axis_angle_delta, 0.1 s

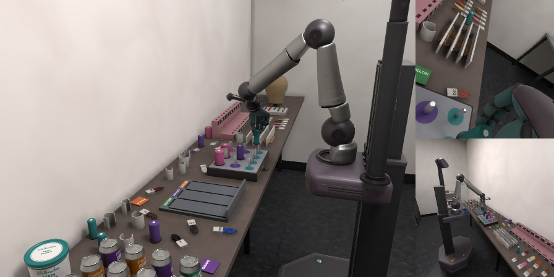R 396 -184 166, -1 0 -100, -27 -96 0, 19, tips 15 28 124, 23 62 125, 6 62 125, -10 43 56, -22 42 51. Base. Camera 104 1250 642, 33 -89 -33, -94 -34 -3

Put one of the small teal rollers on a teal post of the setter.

position: 0.0 0.1 -0.4; rotation: -0.02 0.18 0.98 0.1; gripper: 0.3; thumb: 0.1 0.9 -0.2; index: -0.1 -0.4 -0.1; middle: 0.0 -0.4 -0.2; ring: 0.0 0.0 0.0; little: 0.0 0.0 0.0
